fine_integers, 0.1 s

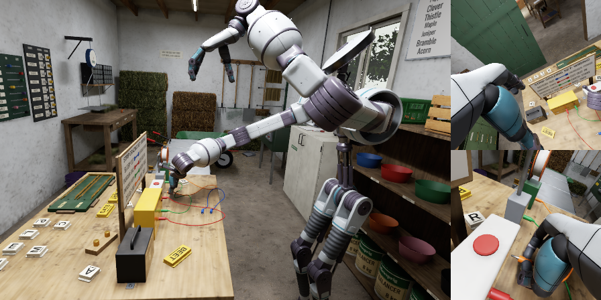R 837 -222 34, 22 -3 -98, -13 -99 0, 0, tips 25 40 133, 28 65 137, 9 55 79. L 698 138 655, 0 0 -100, -100 0 0, 119, tips 21 14 152, 30 -130 154, 6 -130 154. Base. Camera 867 1074 643, -23 -94 -26, -97 23 6
83714,-22170,3433,30998,-2070,3421,0,2474,4021,13350,2760,6465,13692,887,5537,7907,69754,13815,65461,22205,-22205,49,11900,2149,1365,15190,2991,-12960,15360,582,-13011,15448,0,0,0

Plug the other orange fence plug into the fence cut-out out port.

84115,-22233,3436,30998,-2071,3428,0,2799,6713,11824,3462,3775,11471,884,5539,7897,69751,13829,65466,22205,-22205,52,11900,2149,1365,15190,2991,-12960,15360,582,-13011,15448,11,-5,2
